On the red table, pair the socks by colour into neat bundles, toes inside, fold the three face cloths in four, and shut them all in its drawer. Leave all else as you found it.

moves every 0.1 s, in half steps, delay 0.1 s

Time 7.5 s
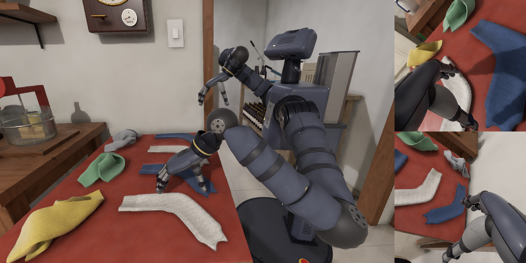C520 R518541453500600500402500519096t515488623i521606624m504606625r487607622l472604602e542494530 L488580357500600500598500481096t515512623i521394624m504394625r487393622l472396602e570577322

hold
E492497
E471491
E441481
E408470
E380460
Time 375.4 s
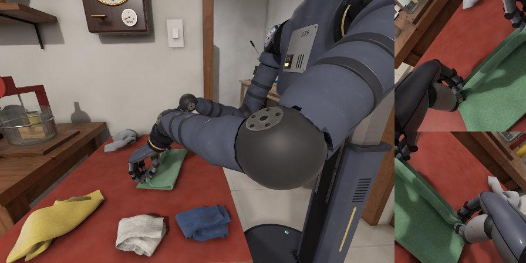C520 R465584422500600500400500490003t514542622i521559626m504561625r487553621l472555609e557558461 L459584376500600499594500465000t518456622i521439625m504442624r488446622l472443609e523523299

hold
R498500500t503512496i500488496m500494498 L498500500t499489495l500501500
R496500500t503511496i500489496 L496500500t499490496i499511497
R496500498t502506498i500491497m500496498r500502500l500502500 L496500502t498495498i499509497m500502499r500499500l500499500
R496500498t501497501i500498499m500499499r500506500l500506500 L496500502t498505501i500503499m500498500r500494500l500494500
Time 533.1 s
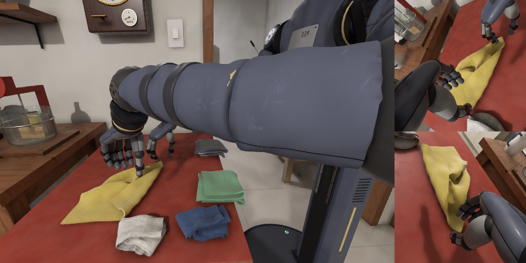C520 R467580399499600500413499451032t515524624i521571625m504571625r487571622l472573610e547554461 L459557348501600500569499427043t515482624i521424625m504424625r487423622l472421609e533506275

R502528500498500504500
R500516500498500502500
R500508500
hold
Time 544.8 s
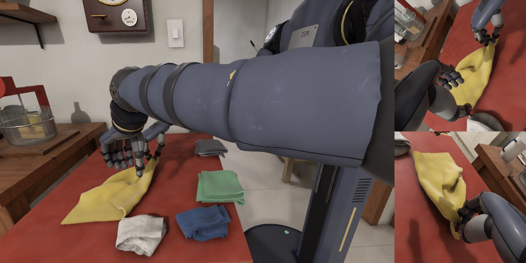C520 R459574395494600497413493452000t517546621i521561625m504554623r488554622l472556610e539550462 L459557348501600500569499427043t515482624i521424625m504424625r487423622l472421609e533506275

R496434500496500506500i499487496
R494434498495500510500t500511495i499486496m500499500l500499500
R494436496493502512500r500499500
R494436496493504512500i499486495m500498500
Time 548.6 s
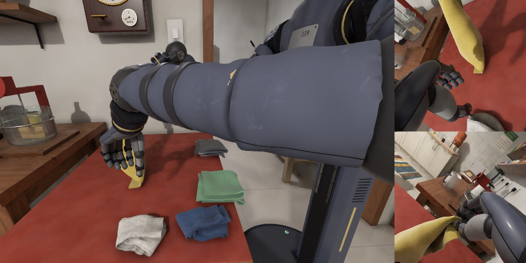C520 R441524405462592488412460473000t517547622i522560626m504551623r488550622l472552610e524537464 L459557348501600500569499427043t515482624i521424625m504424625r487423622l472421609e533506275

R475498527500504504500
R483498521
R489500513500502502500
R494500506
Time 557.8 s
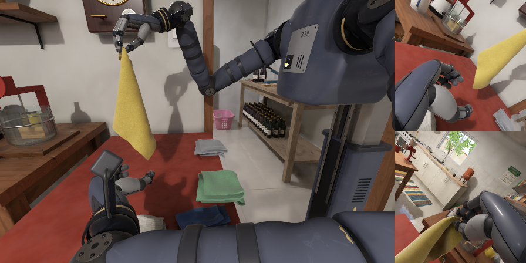C520 R449489391456585471429448453000t517547622i522560626m504550623r488550622l472552610e512522461 L466553334528521594596500471050t514485624i521421625m504420625r487420622l472418609e552528274

hold
hold
hold
hold
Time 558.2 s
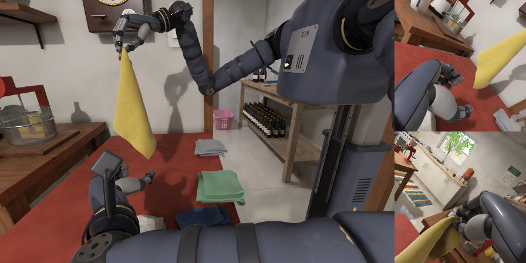C520 R449489391456585471429448453000t517547622i522560626m504550623r488550622l472552610e512522461 L466553334528521594596500471050t514485624i521421625m504420625r487420622l472418609e552528274

hold
hold
R502500500500498500500
R502500498500494500500
R504498494502490500500 L498500498502502498500
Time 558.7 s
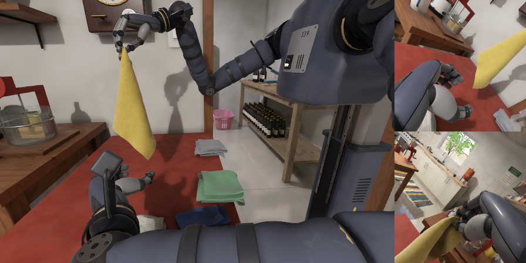C520 R449489391457585470430448452000t517547622i522560626m504550623r488550622l472552610e512522461 L466553334528521594596500471050t514485624i521421625m504420625r487420622l472418609e552528274

R506498492504484498500 L498500496504504498500
R505498490504480498500 L498500494504506498500
R505498488504478498500 L498498494504506498500m500501500
R507498488504476498500 L498498494504506496500
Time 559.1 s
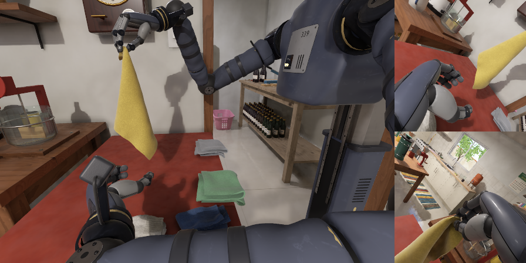C520 R450489388462587468436450441000t517547622i522560626m504550623r488550622l472552610e511520461 L465553333532518593595499468049t514485624i521421625m504420625r487420622l472418609e550528276

R509498487504476498500 L498500494504504496500
R507498488504476500500 L498500494504504496500
R507498486504476500500 L498498494506506498500
R507500486504476500500 L498498494506506498500
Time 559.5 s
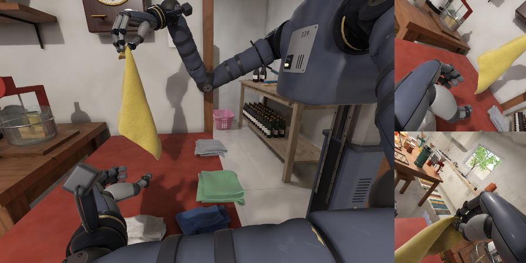C520 R452489385469588464447453429000t517547622i522560626m504550623r488550622l472552610e510518461 L465553332536514592593498464049t514485624i521421625m504421625r487420622l472418609e547528278

R507500486504476498500 L496500494504504496500
R507498486504476498500 L496500494504504496500
R509498485504476500500 L498500494504506498500i500501500r500501500l500501500
R509498485504476500500e492480502 L498500494504506498500e485506517
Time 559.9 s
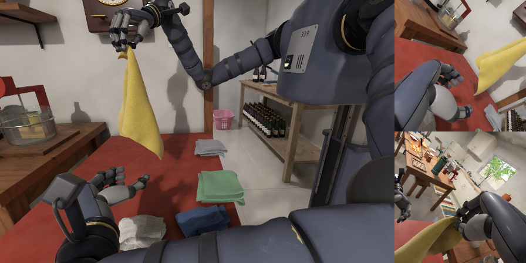C520 R454489382476589462461455420000t517547622i522560626m504550623r488550622l472552610e508515460 L464553330539510591592497461049t514485624i521421625m504421625r487420622l472418609e543528280

R507498488504476500500e491472513 L498500494504506496500
R507498488504476500500e490474505 L498498496504504496500
R507500488504476502500e492482492 L498498496504504496500e487504515
R509500485504476502500e492480494 L500500494504506496500
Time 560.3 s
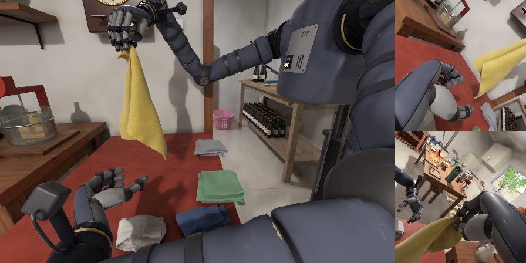C520 R456488379482591461476458413000t517547622i522560626m504550623r488550622l472552610e506510460 L464552329543506590590495458049t514485624i521422625m504421625r487421622l472419609e541529283

R509498483504476500500e490470501 L498500494504506496500
R507498486504476500500e490472495 L498500494504504498500
R507498488504476502500 L498500496504504498500
R507498488504478502500 L498500494504504496500
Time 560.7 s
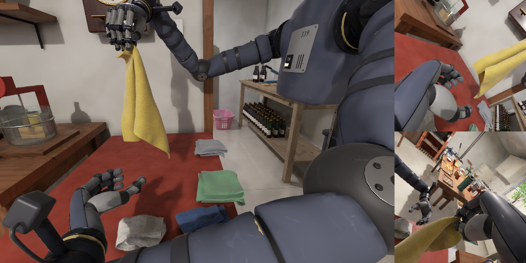C520 R458488376489592462492461408000t517547622i522560626m504550623r488550622l472552610e504505459 L464552328546502589589494454049t514485624i521422625m504421625r487421622l472419609e537529286

R507498488502482502500 L498498494502504496500
R506500492502488500500 L498500498502504498500
R502500496502492500500
L500498500
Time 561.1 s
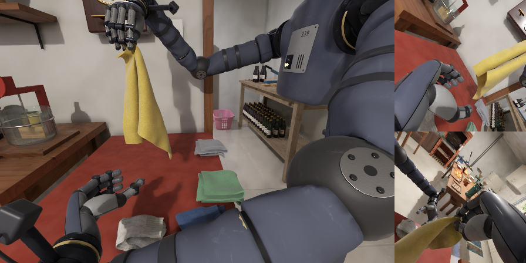C520 R459488374492592462501462407000t517547622i522560626m504550623r488550622l472552610e503503456 L463552327548500588588493452049t514485624i521422625m504421625r487421622l472419609e534528288

hold
hold
hold
hold
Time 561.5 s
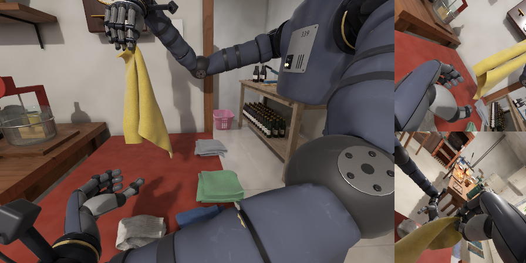C520 R459488374492592462502462407000t517547622i522560626m504550623r488550622l472552610e503502456 L463552327548500588588493452049t514485624i521422625m504421625r487421622l472419609e534528289

hold
hold
hold
L500500500
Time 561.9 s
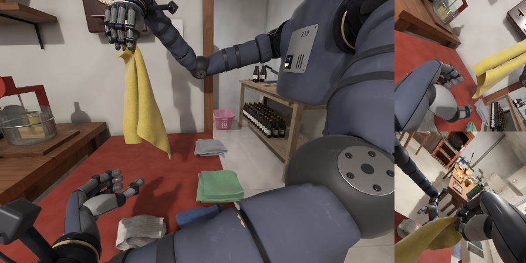C520 R459488374492592462502462407000t517547622i522560626m504550623r488550622l472552610e503502456 L463552327548500588588493452049t514485624i521422625m504421625r487421622l472419609e534528288

hold
hold
hold
hold
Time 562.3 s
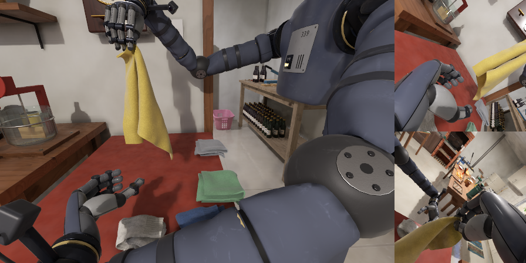C520 R459488374492592462502462407000t517547622i522560626m504550623r488550622l472552610e503503456 L463552327548500588588493452049t514485624i521422625m504421625r487421622l472419609e534528289

R502498500
hold
hold
hold
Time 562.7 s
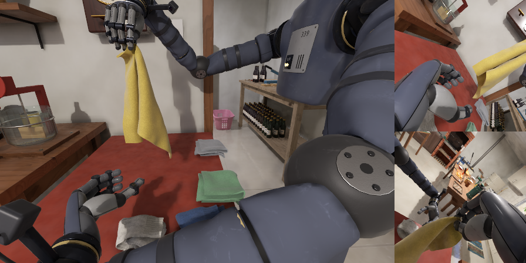C520 R459488374492592462502462407000t517547622i522560626m504550623r488550622l472552610e503502456 L463552327548500588588493452049t514485624i521422625m504421625r487421622l472419609e534528289

hold
hold
hold
hold
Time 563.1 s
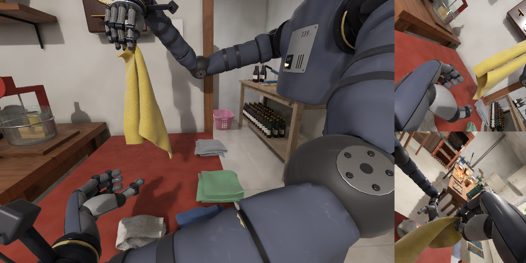C520 R459488374492592462502462407000t517547622i522560626m504550623r488550622l472552610e503502456 L463552327548500588588493452049t514485624i521422625m504421625r487421622l472419609e534528289

hold
hold
hold
hold
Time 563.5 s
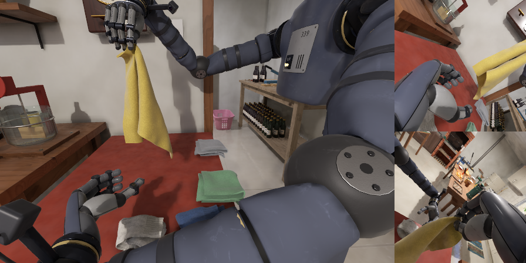C520 R459488374492592462502462407000t517547622i522560626m504550623r488550622l472552610e503502456 L463552327548500588588493452049t514485624i521422625m504421625r487421622l472419609e534528289

hold
hold
hold
hold
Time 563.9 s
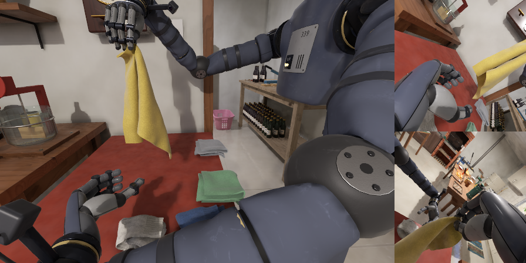C520 R459488374492592462502462407000t517547622i522560626m504550623r488550622l472552610e503502456 L463552327548500588588493452049t514485624i521422625m504421625r487421622l472419609e534528289

hold
hold
hold
hold
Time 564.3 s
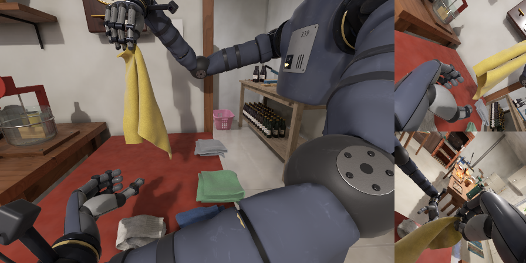C520 R459488374492592462502462407000t517547622i522560626m504550623r488550622l472552610e503502456 L463552327548500588588493452049t514485624i521422625m504421625r487421622l472419609e534528289

hold
hold
hold
hold
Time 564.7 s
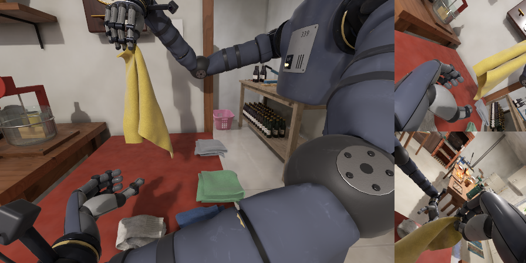C520 R459488374492592462502462407000t517547622i522560626m504550623r488550622l472552610e503502456 L463552327548500588588493452049t514485624i521422625m504421625r487421622l472419609e534528289

L500502506502500498500t501499500m500501500
L499504514r500501500l500501500
L497506526506502494500t501495500i500503500m500501500
L498506536508502492500t500498500i500502500m500502500r500502500l500502500
L496508544509502489500t500496500i500502500
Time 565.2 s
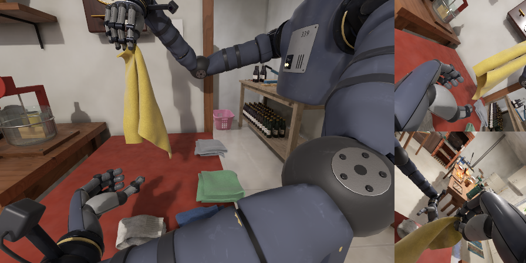C520 R459488374492592462502462407000t517547622i522560626m504550623r488550622l472552610e503502456 L463553330548497587587492452047t515484624i521422625m504422625r487422622l472420609e533529290

L497508548509502489500t500501500m500501500r500502500
L497508550509502489500t500500501m500501500
L499506550510500491500l501501500
L501502548508500494500t500495500i500502500m500501500r500501500
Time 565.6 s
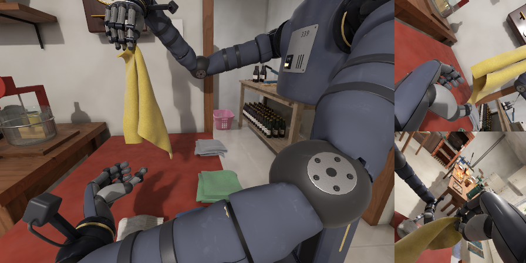C520 R459488374492592462502462407000t517547622i522560626m504550623r488550622l472552610e503502456 L462554341549486586585489449043t515482625i521424625m504424625r487424622l472421609e533533296

L501500546504500494500t500499500i501500500r500501500l500502500
L505498546504500496500i500501500m500501500
R500500500 L511496545504498496500t500501500i500501500m500501500r500501500
L516492545m500501500
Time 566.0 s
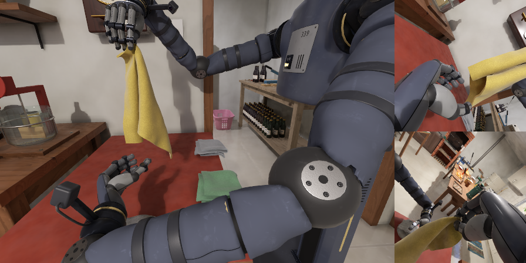C520 R459488374492592462502462407000t517547622i522560626m504550623r488550622l472552610e503502456 L463554351549481585585487449041t515481625i521425625m504425625r487424622l472423609e536537298

L522492543502500496500t500499500r500501500l500501500
L528490543m500501500
L530486542502498498500m500501500r500501500
L530484536i500501500
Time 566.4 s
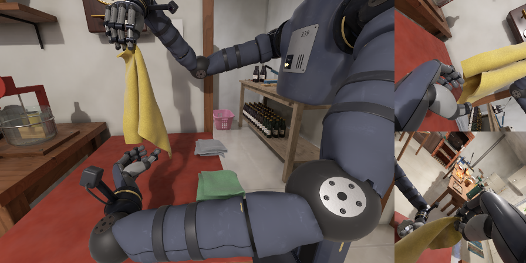C520 R459488374492592462502462407000t517547622i522560626m504550623r488550622l472552610e503502456 L468552360548479585585486449039t515480625i521426625m504426625r487425622l472424609e543541296

L528486531
L519490521
L513494513
hold
